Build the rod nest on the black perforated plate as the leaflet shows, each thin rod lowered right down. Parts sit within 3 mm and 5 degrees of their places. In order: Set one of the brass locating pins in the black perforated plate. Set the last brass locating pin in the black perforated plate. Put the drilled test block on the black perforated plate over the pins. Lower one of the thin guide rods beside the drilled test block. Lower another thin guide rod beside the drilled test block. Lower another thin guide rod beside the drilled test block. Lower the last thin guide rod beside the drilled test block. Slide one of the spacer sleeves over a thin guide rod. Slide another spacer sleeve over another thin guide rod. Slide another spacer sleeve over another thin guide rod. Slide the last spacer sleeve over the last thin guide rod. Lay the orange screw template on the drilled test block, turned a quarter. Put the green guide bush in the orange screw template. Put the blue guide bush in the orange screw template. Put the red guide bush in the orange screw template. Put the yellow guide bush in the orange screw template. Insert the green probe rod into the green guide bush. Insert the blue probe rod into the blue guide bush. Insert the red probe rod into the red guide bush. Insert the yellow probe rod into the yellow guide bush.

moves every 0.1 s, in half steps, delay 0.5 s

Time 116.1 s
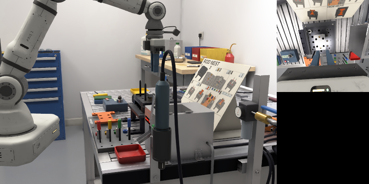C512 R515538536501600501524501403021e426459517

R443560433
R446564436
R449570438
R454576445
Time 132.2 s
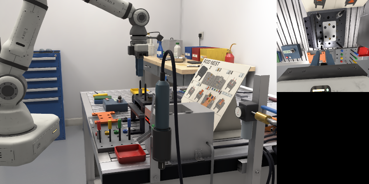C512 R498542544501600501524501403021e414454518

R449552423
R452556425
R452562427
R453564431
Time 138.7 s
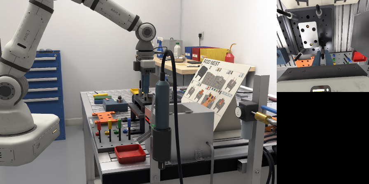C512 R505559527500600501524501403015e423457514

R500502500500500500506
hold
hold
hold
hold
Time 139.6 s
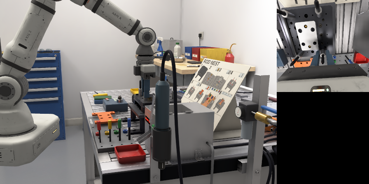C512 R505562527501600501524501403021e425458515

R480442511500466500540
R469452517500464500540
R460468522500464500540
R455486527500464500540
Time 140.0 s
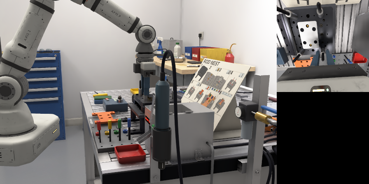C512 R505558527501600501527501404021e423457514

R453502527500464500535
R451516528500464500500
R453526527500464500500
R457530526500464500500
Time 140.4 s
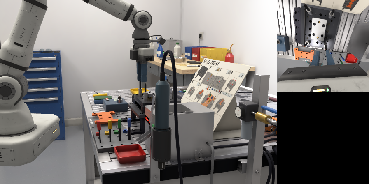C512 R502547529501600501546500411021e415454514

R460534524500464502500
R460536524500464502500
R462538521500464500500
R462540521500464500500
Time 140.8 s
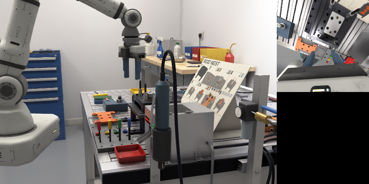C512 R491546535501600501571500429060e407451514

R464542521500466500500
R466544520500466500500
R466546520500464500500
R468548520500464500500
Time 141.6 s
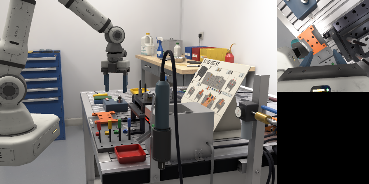C512 R474562545501600501597499476068e403450517

R476560514500472500500
R483552508502484500500
R491536504502492500500
R496516501500498500500
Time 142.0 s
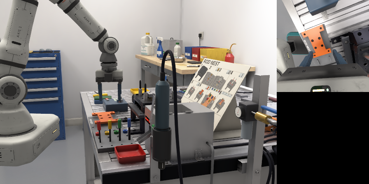C512 R467572549501600500600499503068e405451520

hold
hold
hold
R500508502
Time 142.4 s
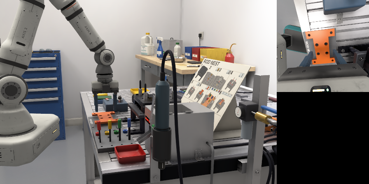C512 R462583552500600500598500522068e411454524

R500516502
R500518502
R500516500
R500512500
R502508500
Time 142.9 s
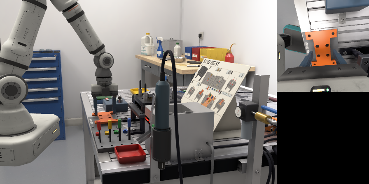C512 R462587552500600500597500523068e412454525

hold
hold
R500500500500500500460
R498500500500500500460
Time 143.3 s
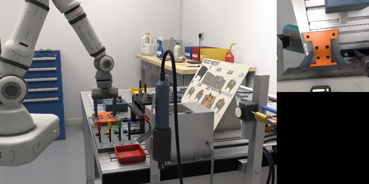C512 R462590552500600500597500523068e415456527

R500500500500500500460
R500500500500500500460
R500500500500500500490
R500500500500500500490
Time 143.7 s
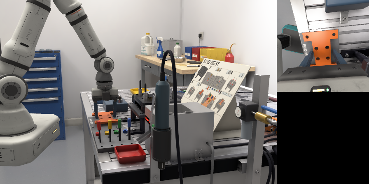C512 R462591552500600500597500523068e416456527

R500494500500502500490
R500470500500506500500
R502442500500514500500
R503426497500524500500
R507426496500532500500
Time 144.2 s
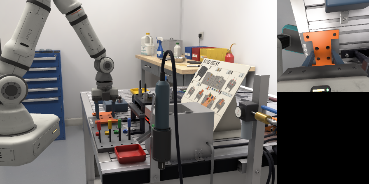C512 R462591552500600500597500523058e416456527

R512428497500536500500
R516430496500536500500
R519434496500536500500
R523436495500536500500
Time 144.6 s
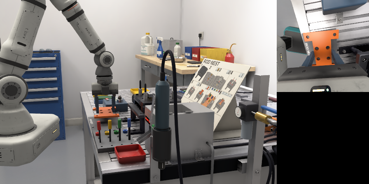C512 R462583552500600500599500516058e411454525

R527436494500536500500
R531438493500536500500
R536442494500536500500
R541446493500536500500
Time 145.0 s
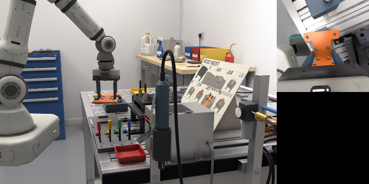C512 R465568552500600501599500490058e402451519

R545450490500536500500
R549454489500536500500
R553458490500536500500
R555462489500536500500
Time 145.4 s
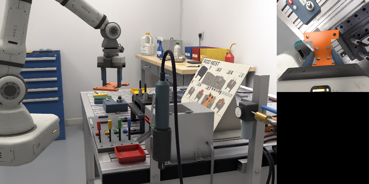C512 R471555550500600501593500463058e398449516

R558470487500536500500
R562476486500536498500
R564482485500536498500
R565486487500536500500
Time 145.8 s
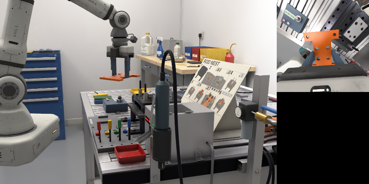C512 R481545548500600501580501439058e401450516

R567496487500536500500
R567504487500536500500
R566516485500534498500
R564528485500530498500
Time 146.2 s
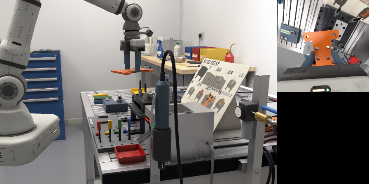C512 R492539546500600501563501422058e408452517

R549536489500520500500
R527536494500510500500
R510522498
hold
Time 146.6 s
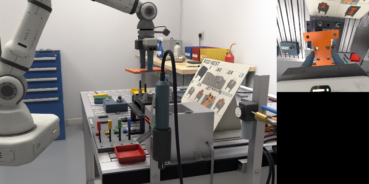C512 R508538543500600501537501407058e420456519

hold
hold
hold
R500502500
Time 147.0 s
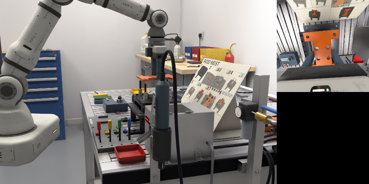C512 R517546540500600501524501403058e430461520

R500508500
R498510500
R498508500
R500508500
R500512500
R500520500
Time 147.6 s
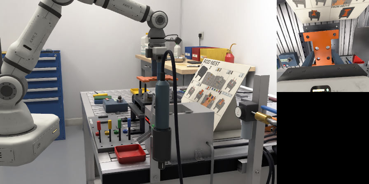C512 R518547540501600501524501403058e431462520

R500524500
R500526500
R498526500
R498518500
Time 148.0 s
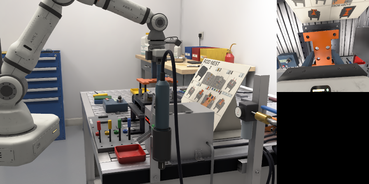C512 R517549540501600501525501403058e431462520

R500510500
hold
hold
hold
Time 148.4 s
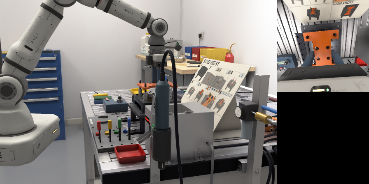C512 R518553541500600501524501403058e433463520

R500502500500502500510
hold
R500502500500500500500
hold
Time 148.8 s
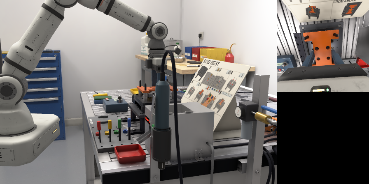C512 R518557541501600501524501403058e434464520

hold
hold
R498484499
R493454496
R477438479500500500460
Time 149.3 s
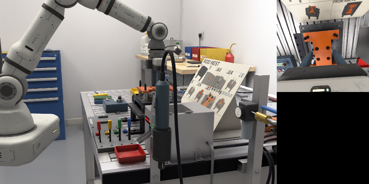C512 R518557541501600501524501403068e434464520

R455444457500500500460
R437474441500500500460
R429510434500500500460
R429538434500500500467
R432552436
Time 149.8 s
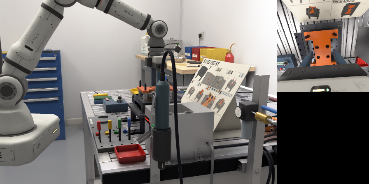C512 R517553540500600501524501403068e432463520

R435560439
R440568444
R443572448
R445576449
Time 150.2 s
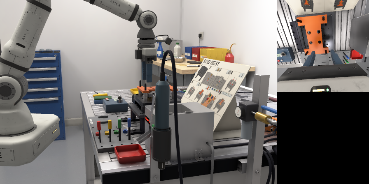C512 R507547531501600501524501403052e419456514

R450580452
R455584457
R466576469
R479560482
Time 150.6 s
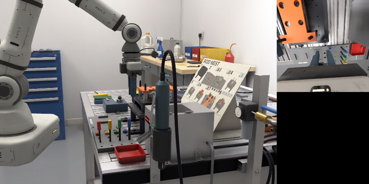C512 R491561516501600501524501403024e412453510

R490538492
hold
R500502498
hold
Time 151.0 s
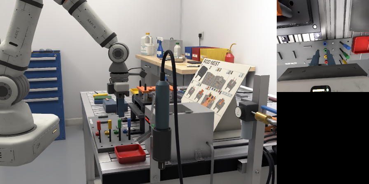C512 R480578505501600501524501403024e414453507

R500500500
R500502500
R500510500
R500514500
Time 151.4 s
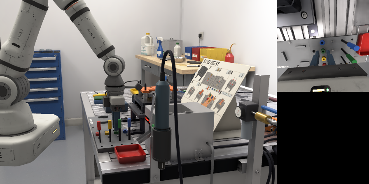C512 R477587503501600501524500403024e419455506

R500514500
R500512500
R500510500
R500506500
hold
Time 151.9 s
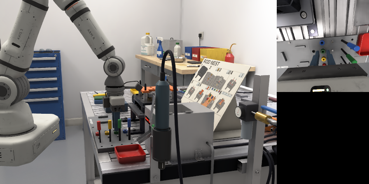C512 R477588503501600501524500403024e420456506

hold
R500500500500500500476
hold
hold
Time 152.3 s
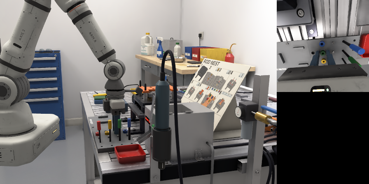C512 R477590503501600501524500403024e422457506

hold
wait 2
R500494500
R500466502
R501434504
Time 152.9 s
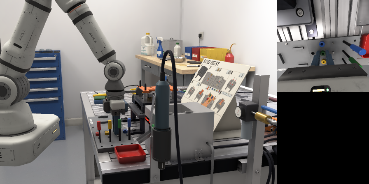C512 R477591503501600501524500403018e422457506

R506408507
R513396513
R521392522
R529396528
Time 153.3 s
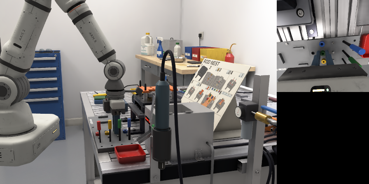C512 R477590503501600501524500403017e422457506

R540404538
R550412548
R558424556
R564438563
